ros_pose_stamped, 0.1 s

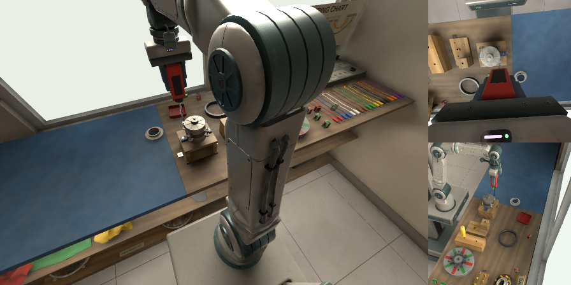R 469 38 302, -3 -1 -100, 0 100 -1, 42. Camera -5 119 575, 59 -26 -76, -41 -91 0
pose: {position: {x: 0.4687, y: 0.0378, z: 0.3024}, orientation: {x: 0.001, y: -1.000, z: 0.004, w: 0.013}}
gripper: {position: 0.0418}

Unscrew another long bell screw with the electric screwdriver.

pose: {position: {x: 0.4682, y: 0.0196, z: 0.3233}, orientation: {x: 0.001, y: -1.000, z: 0.004, w: 0.012}}
gripper: {position: 0.0317}
